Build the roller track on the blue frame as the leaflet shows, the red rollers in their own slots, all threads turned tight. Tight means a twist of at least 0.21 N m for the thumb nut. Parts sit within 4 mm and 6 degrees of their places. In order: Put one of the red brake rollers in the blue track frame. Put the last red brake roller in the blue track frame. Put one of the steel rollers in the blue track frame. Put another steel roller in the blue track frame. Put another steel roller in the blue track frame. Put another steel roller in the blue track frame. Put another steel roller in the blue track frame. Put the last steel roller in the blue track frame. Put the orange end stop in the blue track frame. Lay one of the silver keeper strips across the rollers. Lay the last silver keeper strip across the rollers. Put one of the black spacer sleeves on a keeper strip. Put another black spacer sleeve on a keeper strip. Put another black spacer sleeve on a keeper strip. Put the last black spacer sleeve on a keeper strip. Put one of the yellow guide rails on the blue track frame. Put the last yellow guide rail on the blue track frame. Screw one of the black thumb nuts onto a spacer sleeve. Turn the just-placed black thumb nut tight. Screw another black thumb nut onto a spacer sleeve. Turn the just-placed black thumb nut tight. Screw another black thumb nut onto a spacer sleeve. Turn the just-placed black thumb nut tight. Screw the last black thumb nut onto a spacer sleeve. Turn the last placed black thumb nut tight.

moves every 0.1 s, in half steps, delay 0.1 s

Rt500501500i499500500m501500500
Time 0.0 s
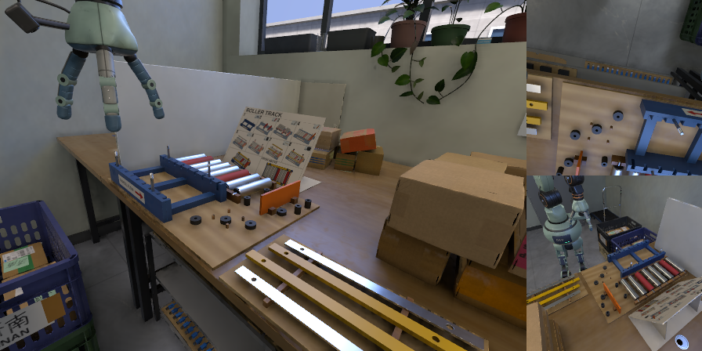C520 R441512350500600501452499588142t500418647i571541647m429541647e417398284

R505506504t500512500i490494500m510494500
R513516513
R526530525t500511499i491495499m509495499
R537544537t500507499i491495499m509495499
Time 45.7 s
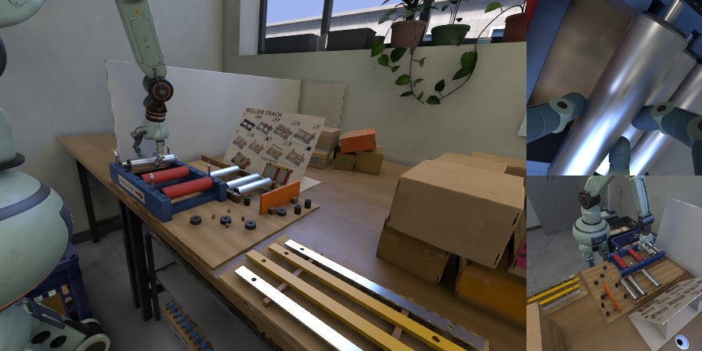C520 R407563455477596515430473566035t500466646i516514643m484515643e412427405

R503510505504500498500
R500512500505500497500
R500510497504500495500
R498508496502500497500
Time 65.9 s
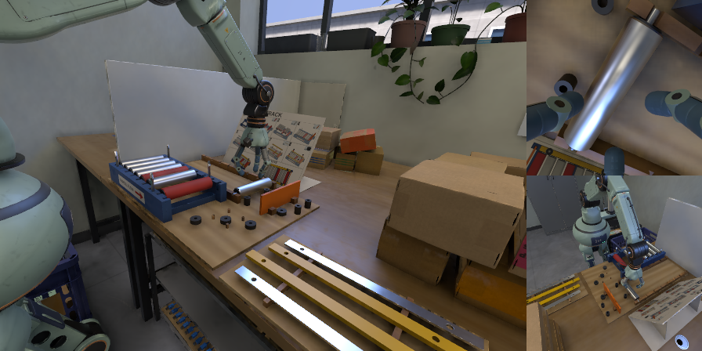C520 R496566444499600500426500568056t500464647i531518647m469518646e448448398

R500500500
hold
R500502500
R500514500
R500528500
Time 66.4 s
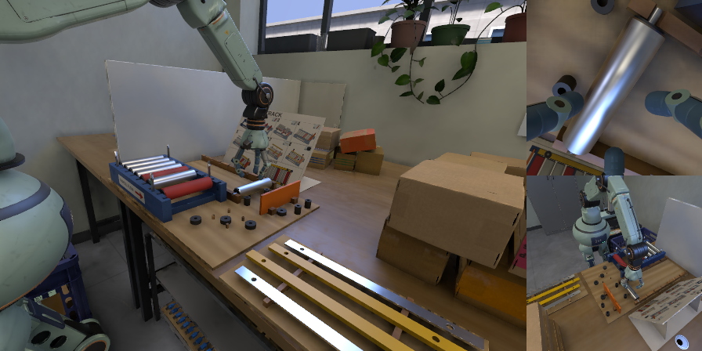C520 R496566444500600500426500568056t500464647i531518647m469518646e448448398

R502538501
R502540501
R500536500
R500528500t500506500i495497500m505497500
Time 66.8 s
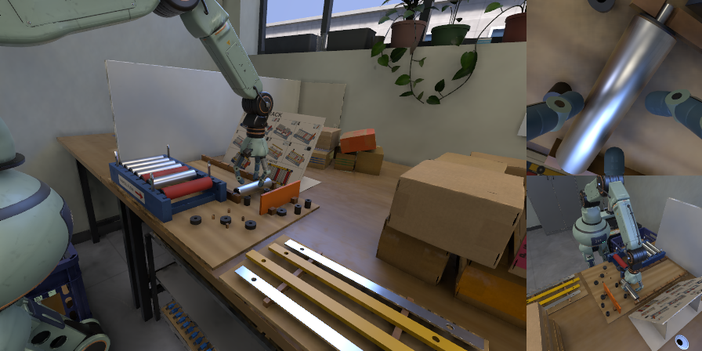C520 R496575444499600500426500568056t500464647i531518647m469518646e450454400

R497516500t500501500i498499500m501499500
R496506502t500506498i492496498m507496498
Rt500511496i487492495m512492495
Rt500515495i483490493m517490493
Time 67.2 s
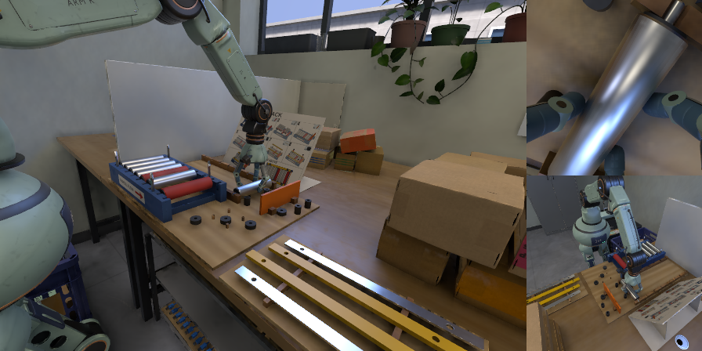C520 R496578444500600500426500568049t500466646i527516646m473516646e450456401

Ri488491495m513491495
Rt500518495i492491497m509490497
Rt500516495i492491496m508491496
hold
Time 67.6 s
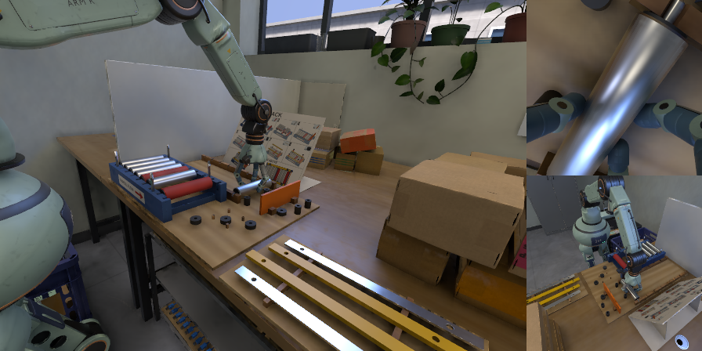C520 R496578444500600500426500568037t500466646i518515644m482515644e450456401

R500496500t500516495
R500484500
R500466500
R500442500
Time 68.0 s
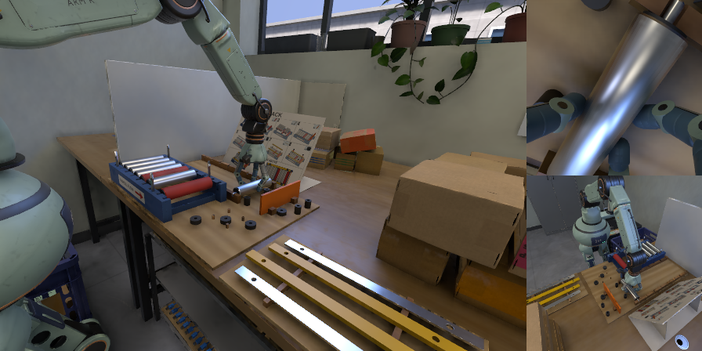C520 R496576444500600500426500568036t500466646i517515643m483515643e450453400

R500422500
R497406500
R488406496498500499500
R464420487
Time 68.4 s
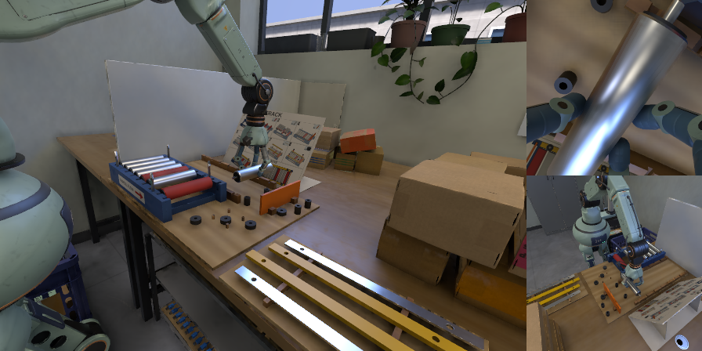C520 R495558444500600500426500568036t500466646i517515643m483515643e445441396

R436442478498500499500
R418466472497500498500
R409488467
R405498466496500499500
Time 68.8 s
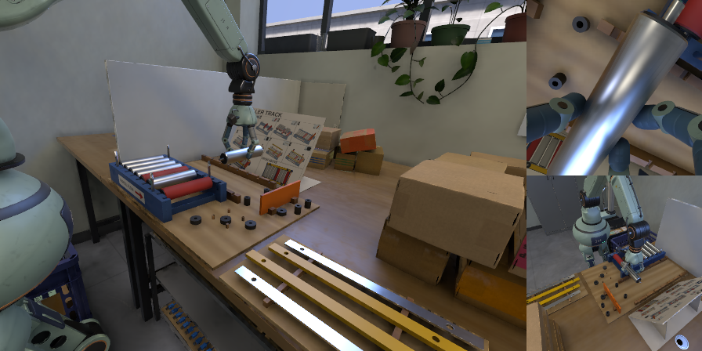C520 R484548440502600499426502568036t500466646i517515643m483515643e437429392

R406500467
R406500467497500498500
R406498467497500498500
R406498467
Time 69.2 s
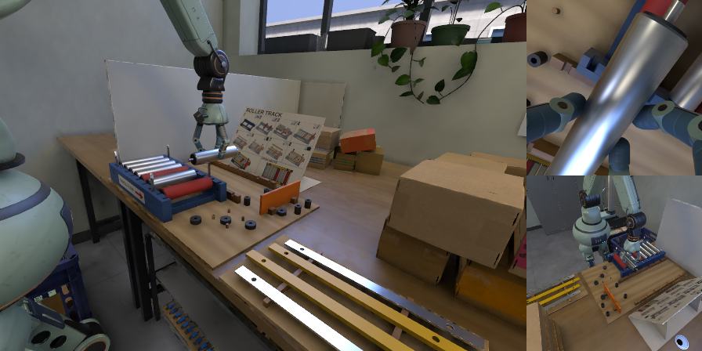C520 R460548432504600497427505568036t500466646i517515643m483515643e424418388

R409502467496500499500
R425516472
R444530481
R470546489500500500500
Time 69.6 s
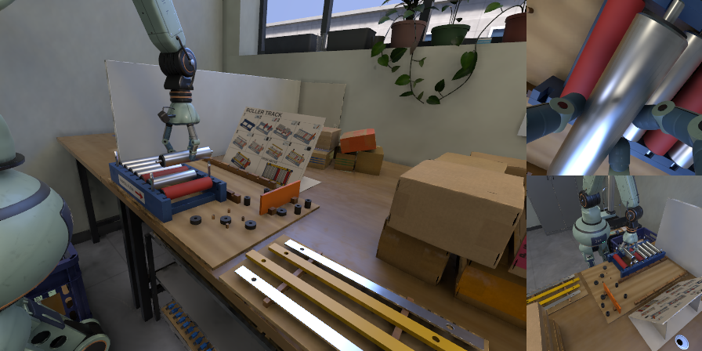C520 R444550426505600496427507568036t500466646i517515643m483515643e418415387

R488554496
R497548498
R500534500
R500516500
